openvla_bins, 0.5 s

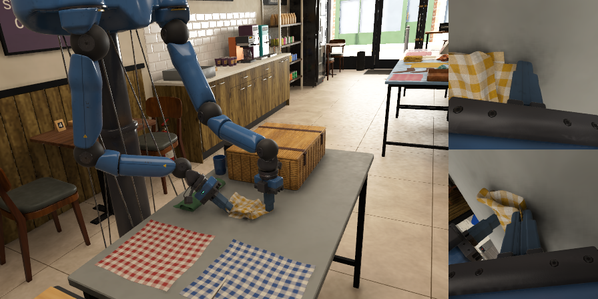R 15 211 1255, 77 64 3, -54 61 59, 3. L 165 210 1250, 8 94 33, 73 17 -66, 0. Base. Camera 1451, -7 -94 -34

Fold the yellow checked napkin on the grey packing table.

128 128 128 128 128 128 14 126 124 139 126 99 117 0 128 128 128
